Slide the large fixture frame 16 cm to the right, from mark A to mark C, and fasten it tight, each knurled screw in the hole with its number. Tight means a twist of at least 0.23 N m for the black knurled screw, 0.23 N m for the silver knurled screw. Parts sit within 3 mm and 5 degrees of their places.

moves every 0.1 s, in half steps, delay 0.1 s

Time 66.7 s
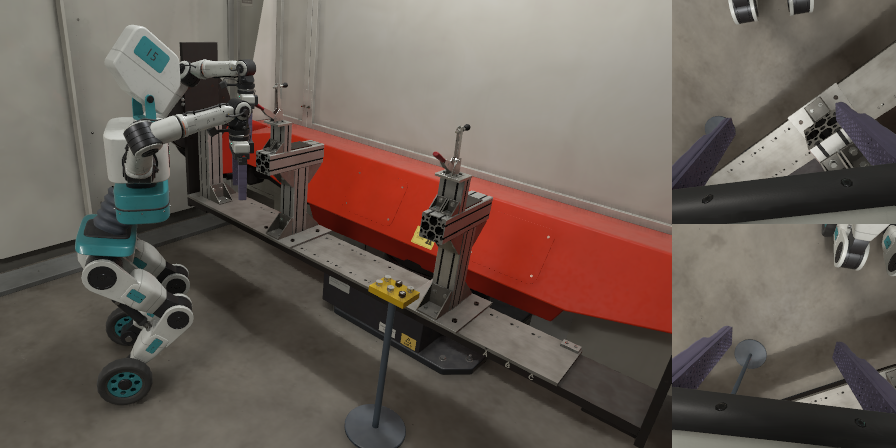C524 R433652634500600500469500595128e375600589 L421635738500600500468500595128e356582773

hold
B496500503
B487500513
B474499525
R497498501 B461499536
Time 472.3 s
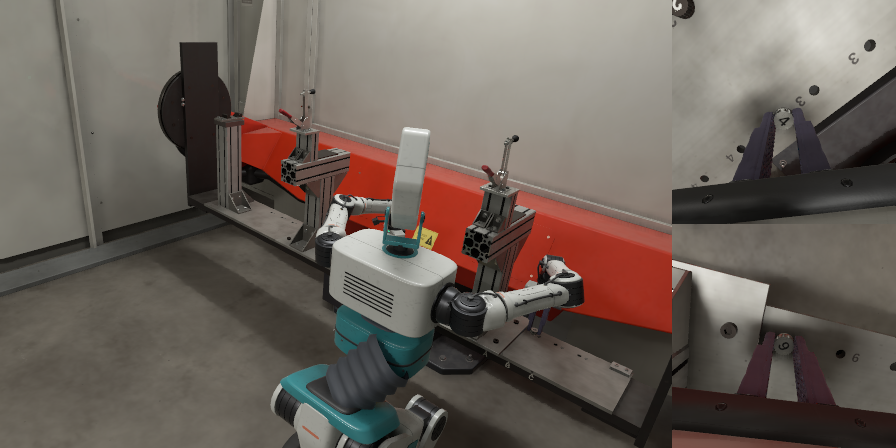C524 R696758617500600501573500432024e674674547 L578758723501600500483500599023e519677677

R499500496499616502500 L496500499499616502500
R497500495499616502500 L496500499501616503500
R497500497499616502500e497486503 L496500499501616503500e498502499
R497500497499616502500 L496500499500616500500
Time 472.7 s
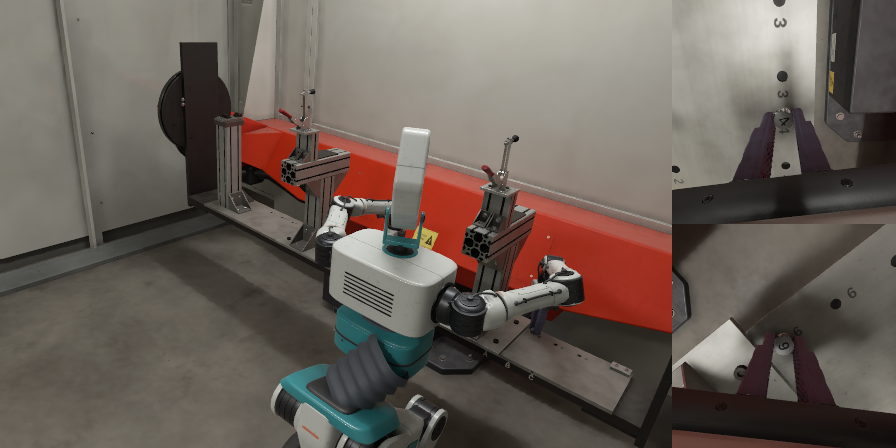C524 R696758617500600501493501400024e674673547 L577758723500600500567500575023e519679677

R499500497500616500500 L496500499500616500500e497502501
R499500497500616500500 L498500499502616501500
R499500497499618502500 L498500499502616501500
R498500499499618502500 L498500499500618500500e498498499
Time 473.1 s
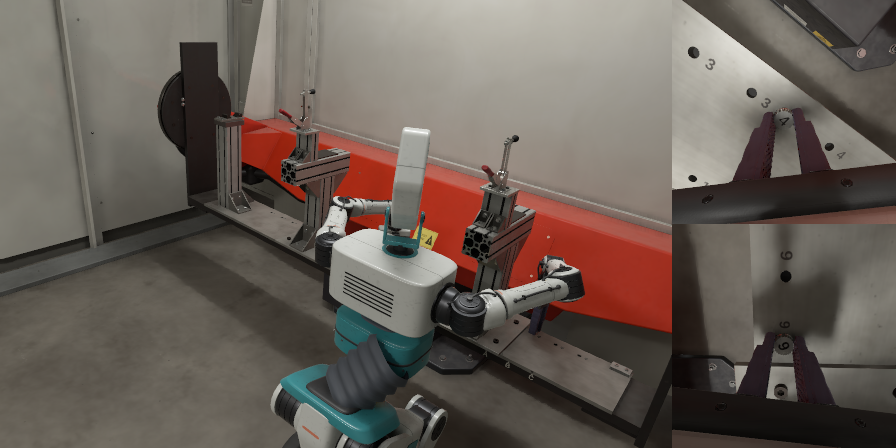C524 R696758617500600500418500443024e673670548 L577758723500600500600500494023e518679677

R498500499500608500500 L498500499499608502500
R498500499500566500500 L498500499499566502500
R500500500499522502500
L500500500500504500500
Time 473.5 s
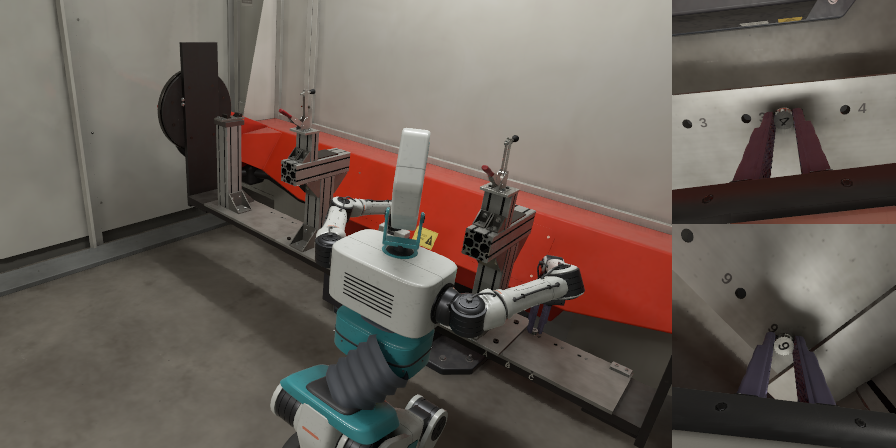C524 R696758617500600500400500503024e672669549 L577758723500600500577500436023e518680677

R500500500500500500500
hold
hold
R500500500500500500510 L500500500500500500510
R500500500500500500506 L500500500500500500507
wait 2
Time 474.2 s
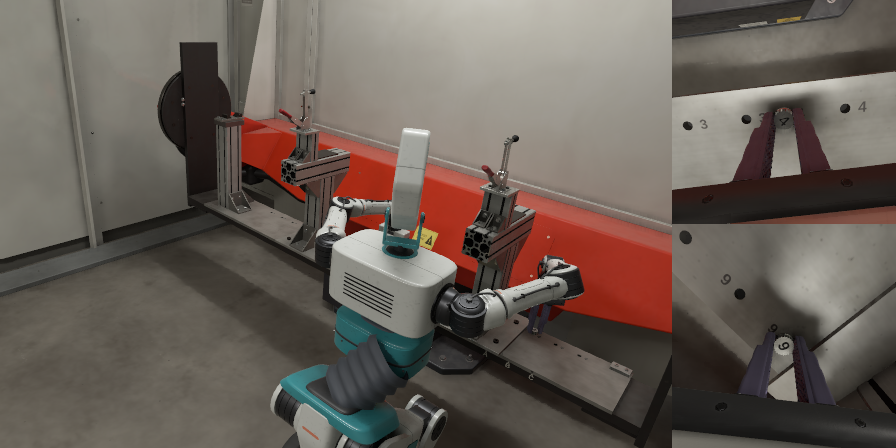C524 R696758617500600500400500504024e672669549 L577758723500600500577500436023e518680677

hold
hold
R500498500500492500500 L500498500500490500500
R500494500500450500500 L500494500500450500500
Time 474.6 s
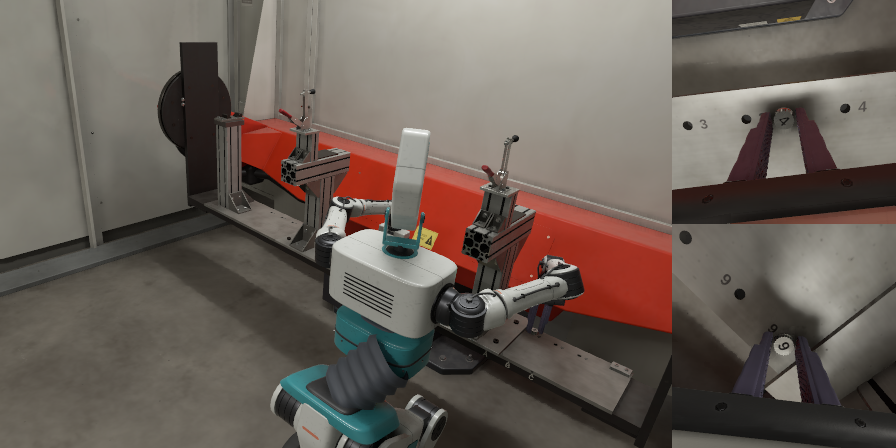C524 R696758617500600500400500504030e672669549 L577758723500600500577500436030e518680677

R500488500500406500500 L502488501500406500500
R500488500500388500500e501498498 L502488501500388500500e504486501
R500490500500384500500 L500490500500384500500e501484498
R500494500500384500500 L500494500500384500500e501490498
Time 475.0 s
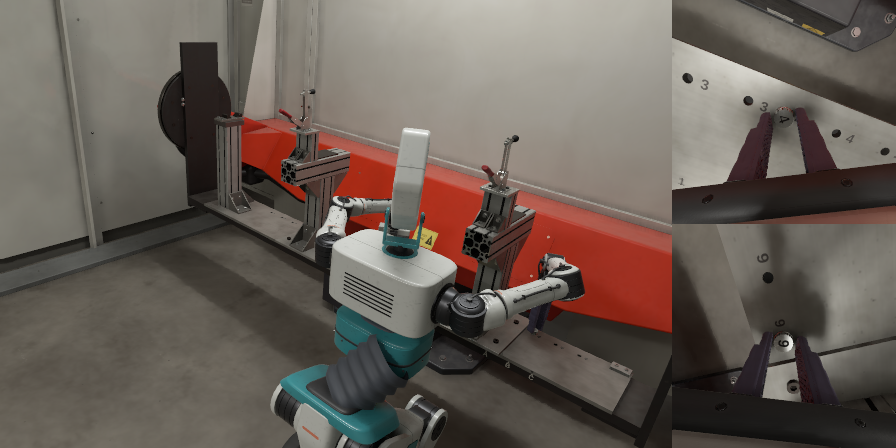C524 R696756617500600500415500447030e673669548 L577756723500600500600500490030e518678677

R501498498500384500500 L500498500500384500500
R500500500500384500500 L500498500500384500500
R500500500500382500500 L500500500500384500500
R500500500500384500500 L500502500500384500500e501492498
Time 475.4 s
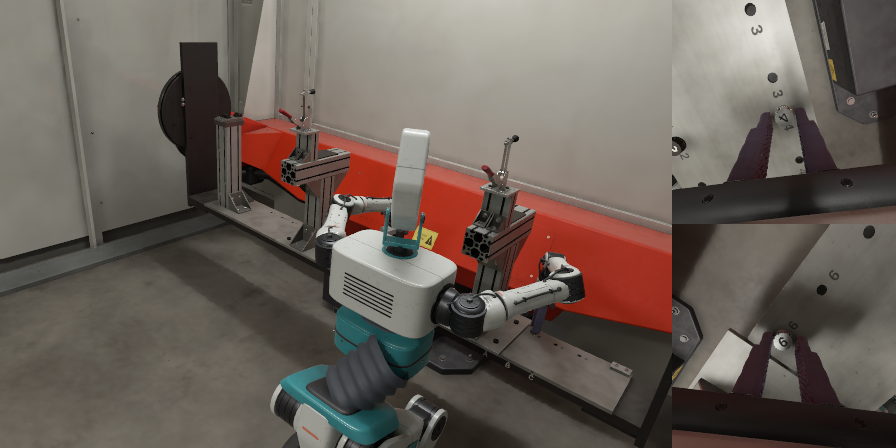C524 R696755617500600500489500401030e673671547 L577755723500600500570500572030e518677677

R500500500500384500500 L500500500500384500500
R500502500500384500500 L500498500500384500500
R502502501500384500500 L498502499498382499500e503492499
R500500500502384501500 L501500498500382500500
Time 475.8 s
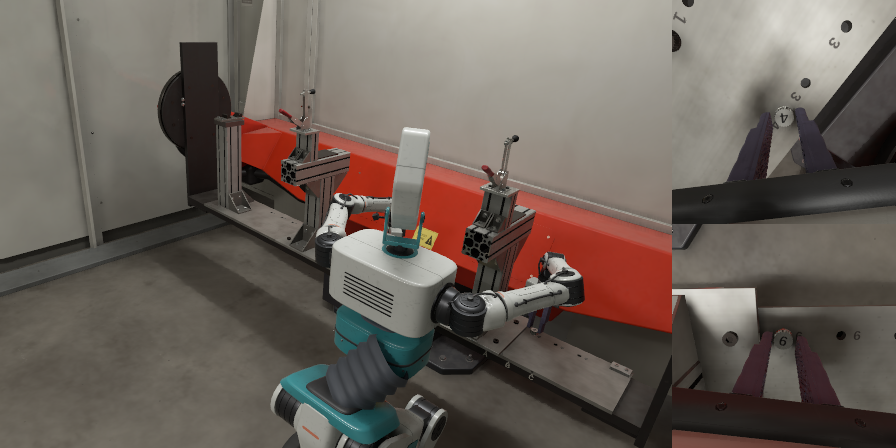C524 R696755617500600500571500430030e674673547 L577755723500600500487500599030e519676677

R500500500502384501500e501498496 L500498500500384500500
R500500500500384500500 L500500500500384500500
R499498502500384500500 L499500502500384500500
R500502500500384500500 L501500498500384500500
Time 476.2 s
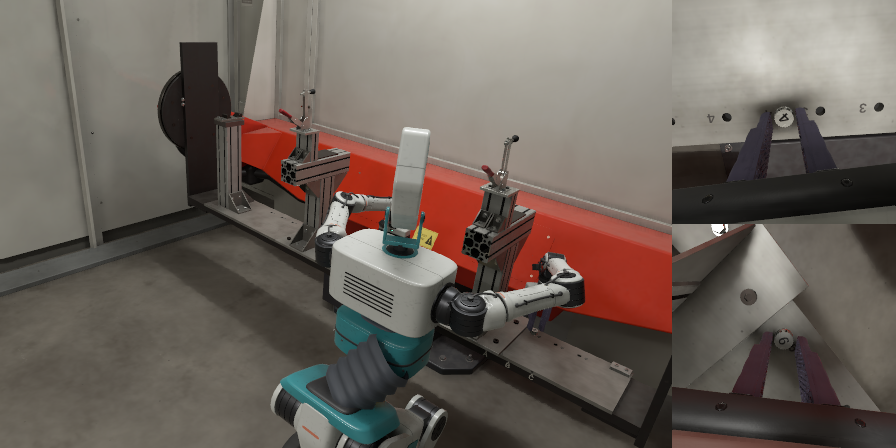C524 R696755617500600500599500512030e674673546 L577755723500600500414500551030e519675677

R500500500500384500500 L501500498501384498500e498490499
R500502500500384500500 L500504500501384498500
R500506500500384500500 L500506500500384500500
R500508500500384500500 L500508500500384500500e504498499
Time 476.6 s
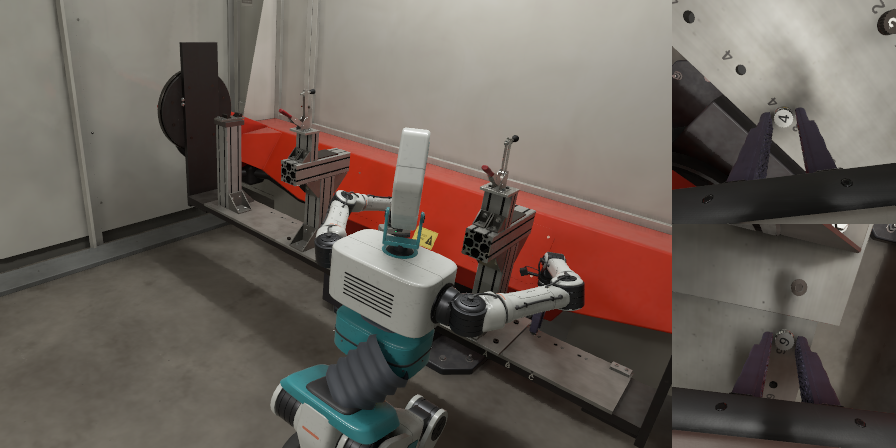C524 R696755617500600500553500585030e674676546 L577756723500600500406500465030e519674677

R500508500500384500500 L500508500500384500500e505492497
R500510500500384500500 L500508500500384500500e505492497
R500510500500382500500 L500508500500384500500
R500504500500382500500 L500504500501384498500
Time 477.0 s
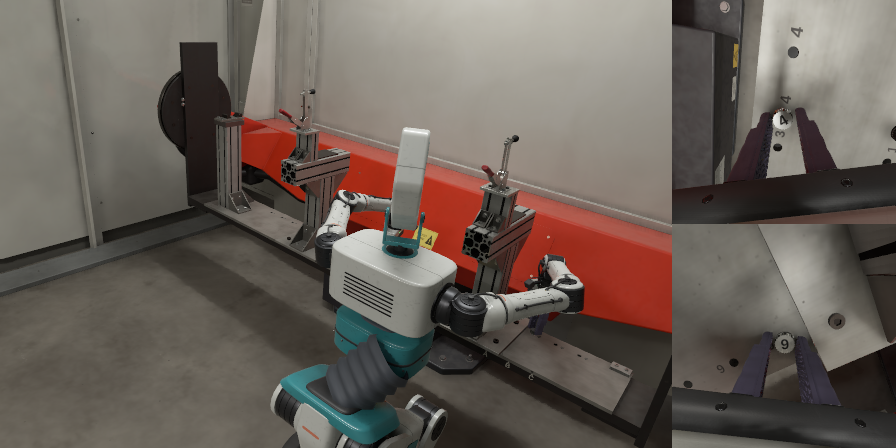C524 R696758617500600500467500594030e675678546 L577758723499600500469500405030e521673677

R500500500500400500484 L500502500501400498484
R500500500500484500500 L499500502500484500500e503496499
R500500500498572499500 L500500500500572500500
R500500500498610499500e497488503 L500500500500610500500
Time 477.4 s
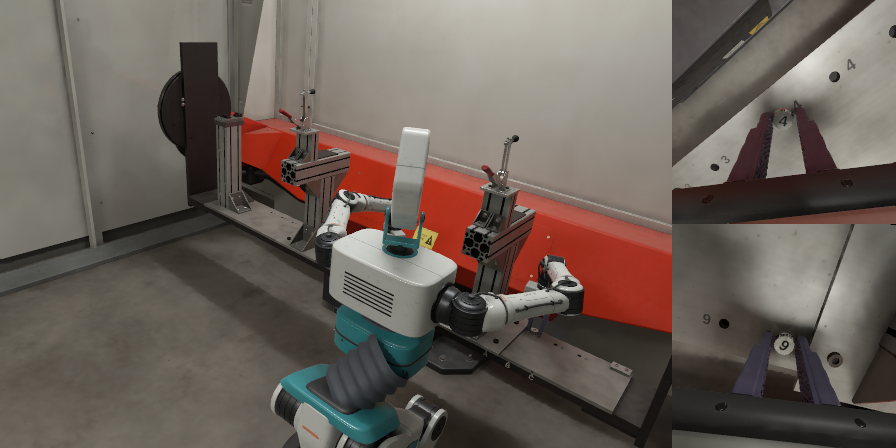C524 R696758617499600500421499561030e675679546 L577758723500600500525500403029e521673676

R500500500501616498500 L501500498500616500500
R501500498501616498500 L501500498500616500500e497504501
R501500498500616500500 L501500498500616500500
R501500498500616500500 L501500498500618500500
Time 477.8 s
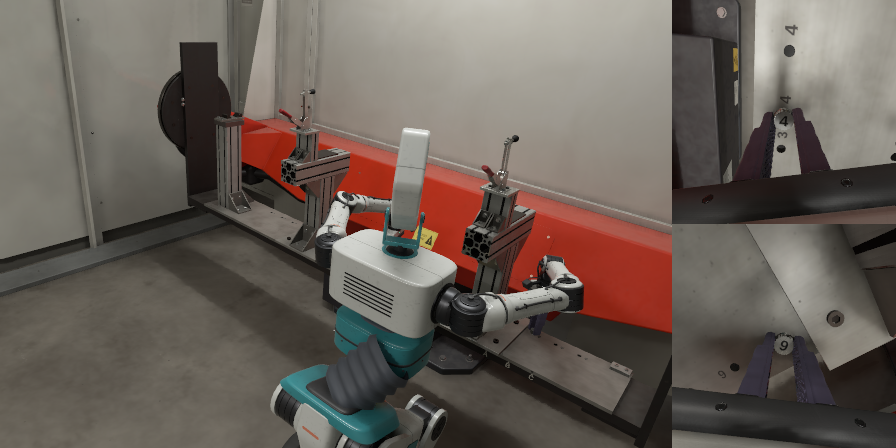C524 R696758617500600500496500600023e674677546 L577758723500600500442500418023e520674677

R501500498500618500500 L501500498500618500500e499506502
R501500498500618500500 L499500497500616500500
R501500498500616500500 L499500497499616502500
R501500498500616500500 L499500497499616502500e501500498
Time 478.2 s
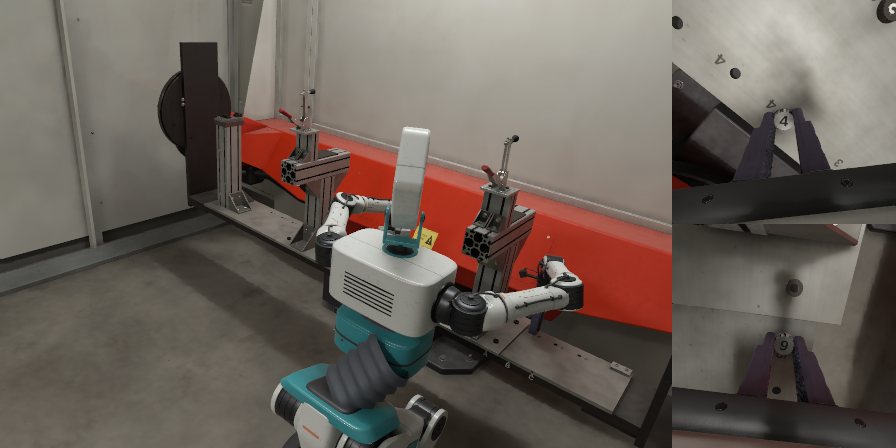C524 R696758617500600500576500565023e674676546 L577758723500600500400500495023e519676677

R501500498500616500500e498490499 L499500497499616502500
R501500496500616500500 L499500497499616502500
R501500496500616500500 L499500497499616502500
R501500498500618500500 L499500497499616502500
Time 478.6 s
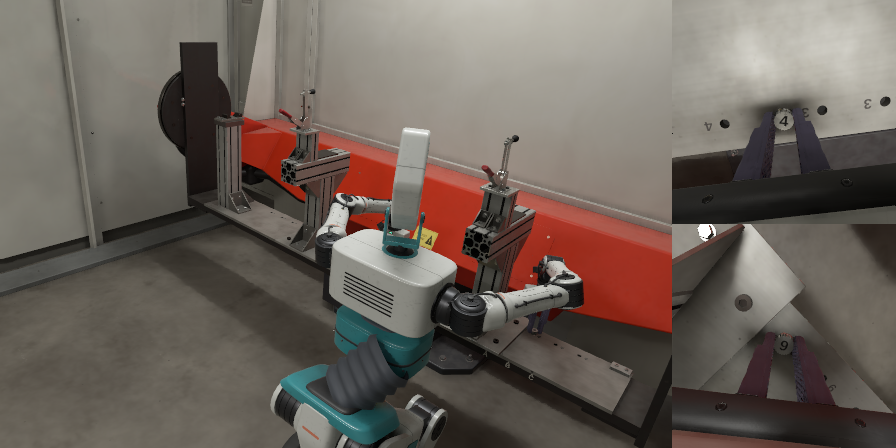C524 R696758617500600500598500482023e674675547 L577758723500600500433500575023e519677677

R499500497500618500500 L499500497500616500500e499504502
R499500497500616500500 L499500497500616500500
R499500497499616502500 L498500499500618500500
R499500497499616502500 L498500499500618500500e496500499
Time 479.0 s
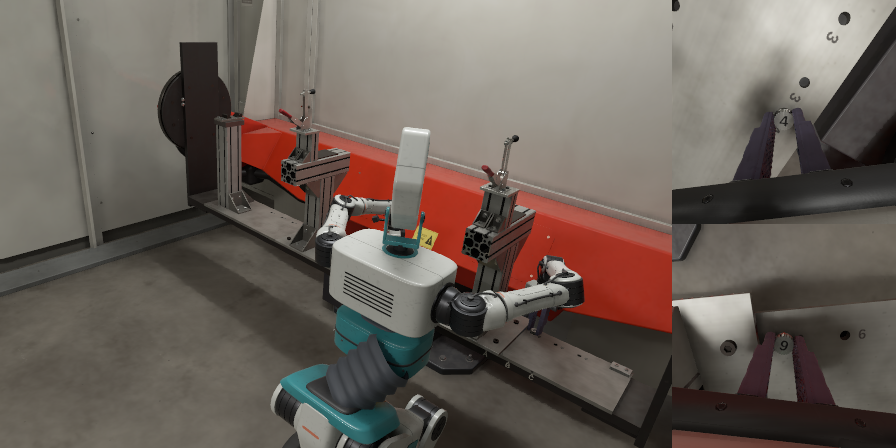C524 R696758617501600500547500412023e674674547 L577758723500600500517500599023e519678677

R499500497500616500500 L498498499502616501500
R499500497500616500500e498486508 L498498499502616501500
R499500497500616500500 L498498499500616500500
R499500497500616500500 L498498499500616500500
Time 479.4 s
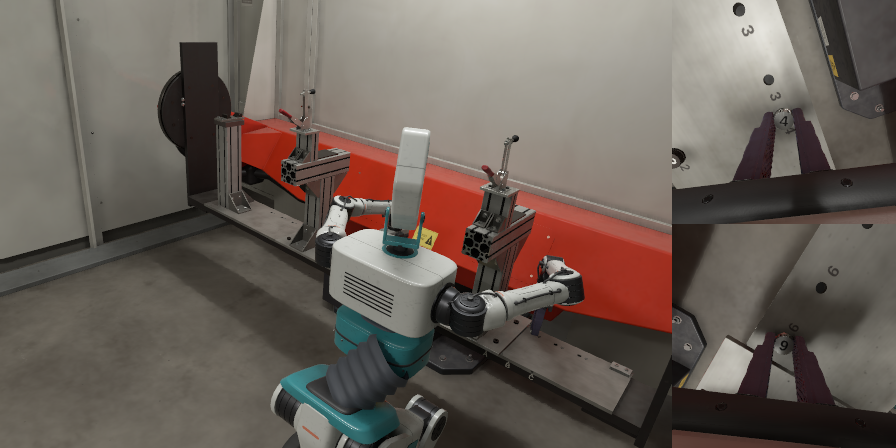C524 R696758617500600500460500408023e673672548 L577759723500600500588500548023e519679677

R501500498500616500500 L498498499500616500500e498498499
R501500498500616500500 L500498500500616500500
R501500498500608500500 L500498500500608500500
R500500500500568500500 L500498500500566500500
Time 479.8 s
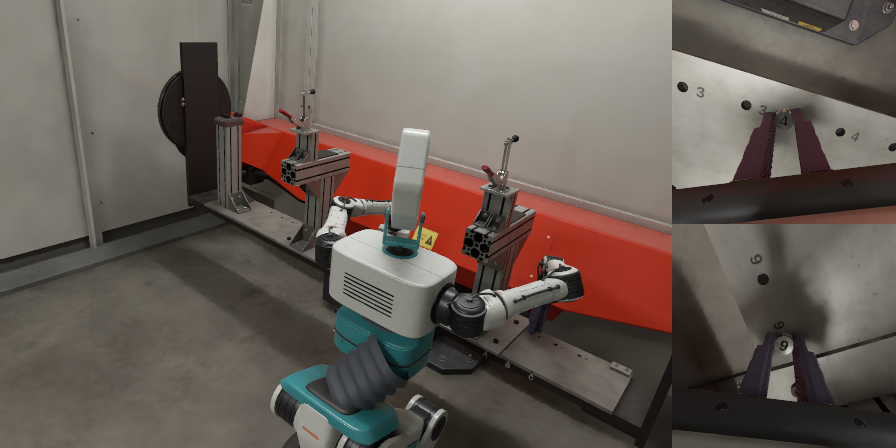C524 R696758617500600500404500474023e673670548 L577759723500600500592500461023e518680677

L500498500500522500500
hold
R501500498500500500500
hold
hold
